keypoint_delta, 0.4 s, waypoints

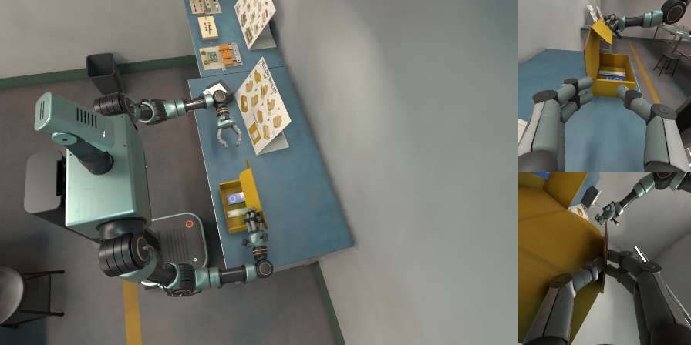R 74 1173 354, -17 -6 98, -68 -72 -16, 0, tips 0 -7 145, 12 9 147, -12 6 146. L -32 1197 693, 30 26 -92, -95 0 -31, 32, tips 0 25 145, 12 -24 146, -12 -24 146. Base. Camera 2167, 7 91 42, 100 -8 0

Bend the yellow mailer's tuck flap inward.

R494490499498510499508503502t500505498i500494498m500496499 L500500501501500499501499499t500500500i500500500m500500500
